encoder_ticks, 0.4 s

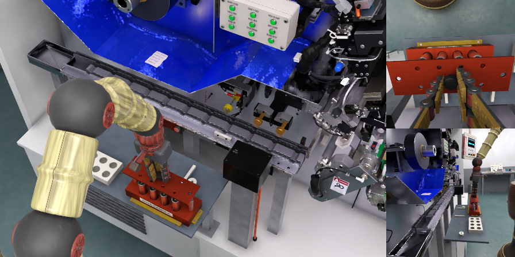R joints -32 8 41 99 -4 27 19, 473 265 147, 10 2 -99, -29 96 -1, 22. Torso joints 260. Base. Camera -29 -457 1428, 42 47 -78, 73 -68 -2
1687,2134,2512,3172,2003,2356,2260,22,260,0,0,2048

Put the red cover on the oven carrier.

1690,2141,2516,3169,2009,2348,2251,1,260,0,0,2048
